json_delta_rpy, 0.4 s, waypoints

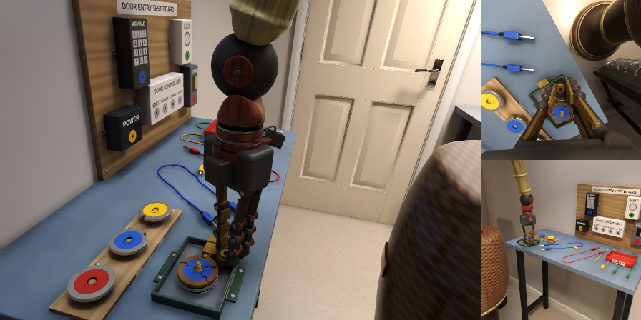R 435 96 36, 1 1 -100, -94 33 0, 23. Camera 286 455 372, 33 -84 -43, -91 -40 7

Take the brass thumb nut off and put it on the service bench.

{"arm": {"position": {"x": 0.7, "y": 0.0, "z": -1.8}, "rotation": {"roll": -0.2, "pitch": 0.3, "yaw": 0.0}, "grip": 0.10}}
